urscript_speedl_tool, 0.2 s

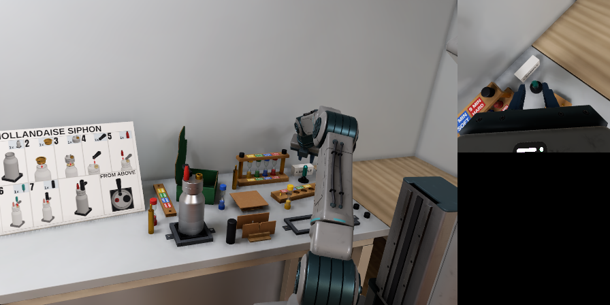R 346 579 1404, 21 79 57, 92 5 -40, 35. Base. Camera 689, 3 38 93, 100 -7 0

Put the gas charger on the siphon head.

speedl(in_tool([-0.004, 0.007, 0.029, -0.01, 0.09, -0.23]), a=5)
rq_move(175)
set_base([0.000, 0.000, 0.00])
